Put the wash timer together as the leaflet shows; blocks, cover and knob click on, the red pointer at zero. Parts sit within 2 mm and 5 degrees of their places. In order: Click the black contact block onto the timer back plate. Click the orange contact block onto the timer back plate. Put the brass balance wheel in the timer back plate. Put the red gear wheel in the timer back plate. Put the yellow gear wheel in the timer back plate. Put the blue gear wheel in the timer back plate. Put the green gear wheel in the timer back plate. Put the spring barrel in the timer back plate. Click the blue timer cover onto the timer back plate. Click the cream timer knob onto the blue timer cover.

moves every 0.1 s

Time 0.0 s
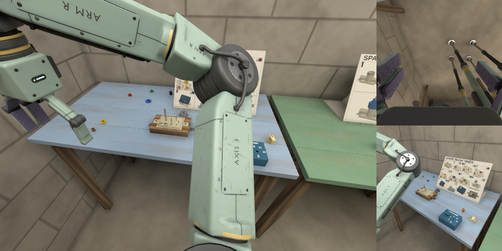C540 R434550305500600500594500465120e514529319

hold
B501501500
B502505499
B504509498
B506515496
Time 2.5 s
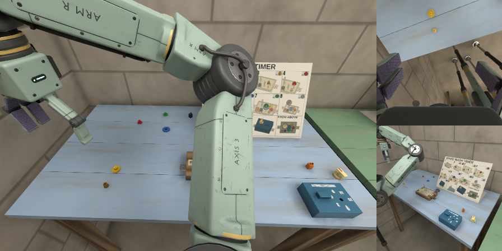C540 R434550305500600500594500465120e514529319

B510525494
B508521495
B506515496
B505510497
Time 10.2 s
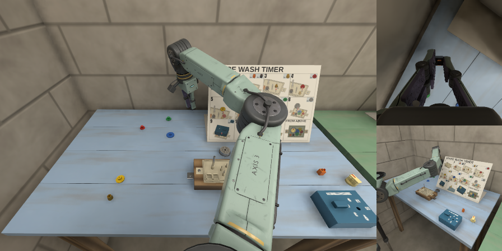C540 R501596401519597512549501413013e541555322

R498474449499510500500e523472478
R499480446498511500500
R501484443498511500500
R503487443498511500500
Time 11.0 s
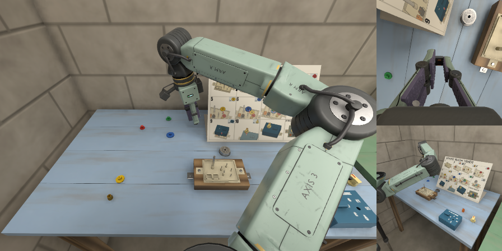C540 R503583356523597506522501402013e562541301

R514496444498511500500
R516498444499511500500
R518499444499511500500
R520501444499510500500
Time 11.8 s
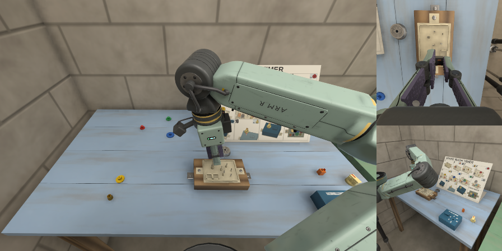C540 R517586316524597501500501400013e580541272

R503524493e503497488
R500515499
hold
hold
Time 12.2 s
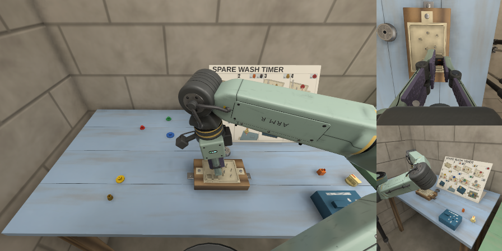C540 R517593314524597500500500400013e581540269

R500500500
R500501500
R500505500
R499508501
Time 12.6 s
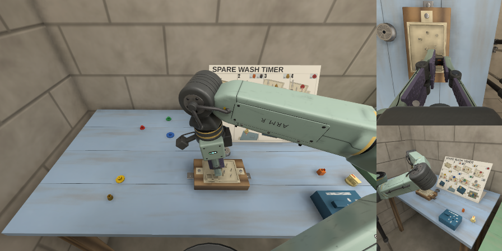C540 R517594314524597500500500400013e581541269

R499511501
R499511501500501501500
R499509500
R500506500
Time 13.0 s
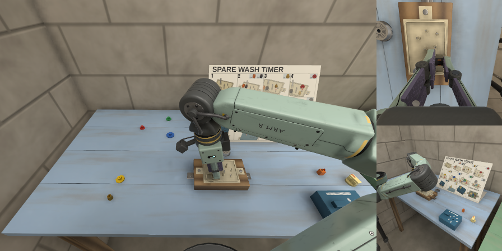C540 R517598314523597500499500400013e582542270

R500504500
R500503500
R500504500
R500506500
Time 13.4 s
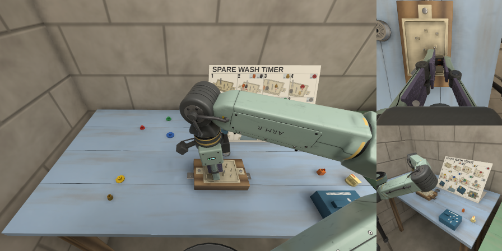C540 R517600314523597500499500400013e582543270

R500507500
R500508500
R500509500
R500507500
R500503500
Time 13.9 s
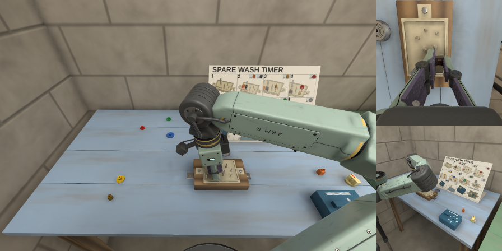C540 R517600314523597500499500400013e582543271

R500498500
R500497500
hold
hold
R501497500501499498500
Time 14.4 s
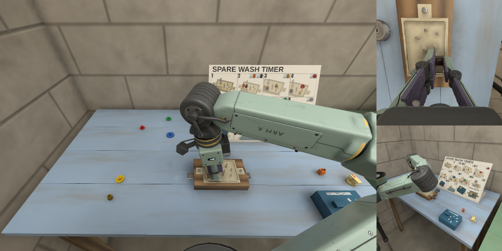C540 R517600314523597499499500400013e582543270

R502498500501499497500
hold
R502500500
R502502500500500498500
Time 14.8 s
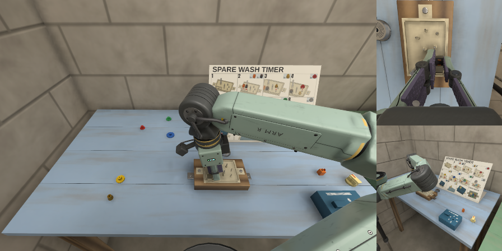C540 R517600314524597500500501400013e582543270

R502505500
R502509500
R502512500
R502513500
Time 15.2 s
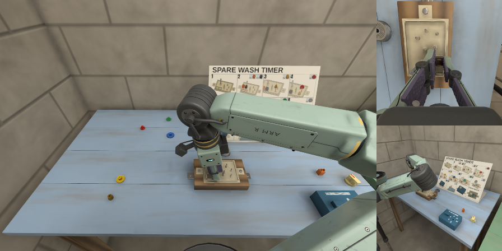C540 R517600315526597501499501400013e581543272

R503512500
R503506500
R503501500
R503499500
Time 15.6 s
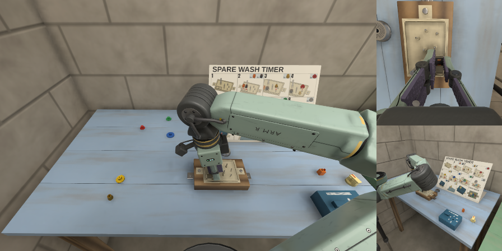C540 R517600314525597500499501400013e581542271

hold
hold
R502499500500500498500
R502498500501500497500
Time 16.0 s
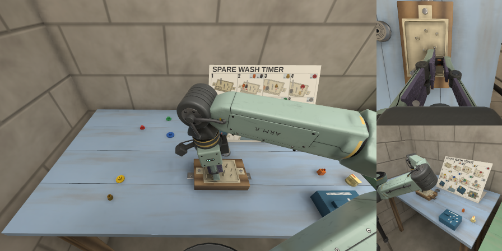C540 R517600314526597501499501400013e581542271

R503499500
R503500500500499498500
R503503500
R503506500
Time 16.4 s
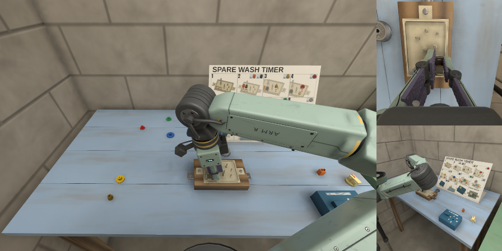C540 R517600314526596501500501400013e581542272

R503511500
R503516500
R503517500
R503515500
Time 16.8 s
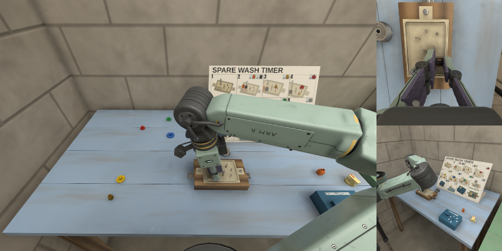C540 R517601315528596502500502400013e581541273

R503508500
R503501500
R503499500
hold
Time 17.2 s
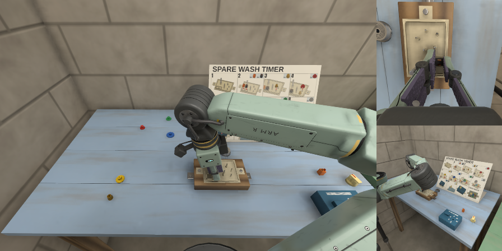C540 R517600314527596501500501400013e581541271

hold
R503497500
R503496500
R502493500
R502490500
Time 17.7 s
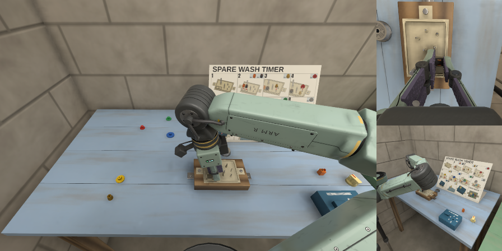C540 R517600314527596501500501400013e581541271

R502489500
R501493500
hold
R500499500
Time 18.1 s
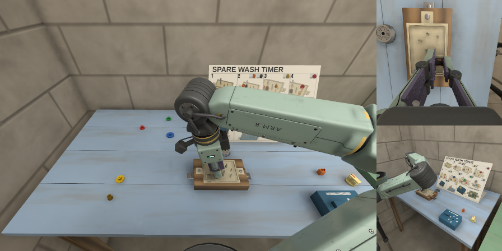C540 R518596314528596501500501400013e580540271

hold
hold
R500505500
R500509500
R500509500
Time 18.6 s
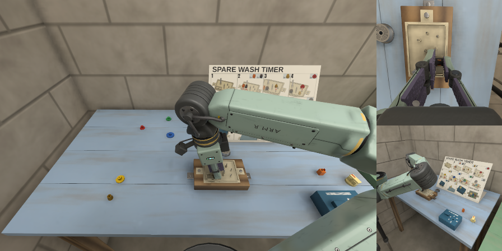C540 R518598314528596501500501400013e580540271

R500507500
R501506499
R501506499
R501509499
R501512499
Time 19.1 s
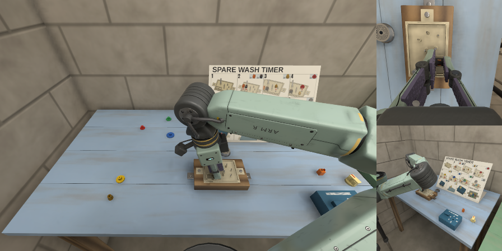C540 R517599315528596502500502400013e580541272

R501515499
R501517499
R502517499
R502516499
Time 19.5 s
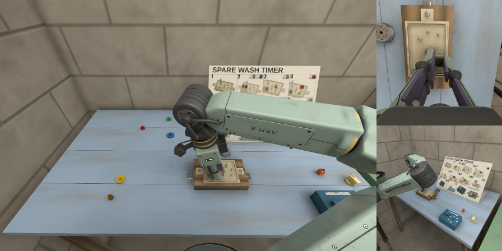C540 R517599315529596502500502400013e580540273

R502511499
R502507499
R502505499
hold
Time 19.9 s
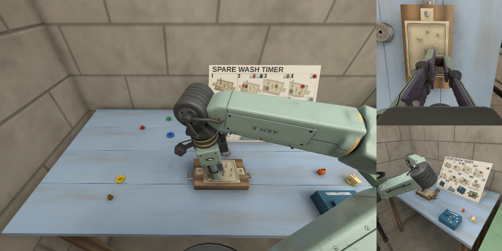C540 R517599314528596502500502400013e580540272

hold
R501504499500501504500
R501503499500501507500
hold
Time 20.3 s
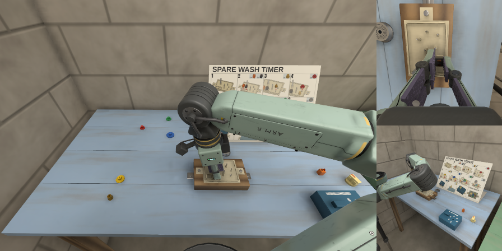C540 R517599314524597502500502400013e582543270

R500505499500500503500
R500507500
R500510500
R500514500
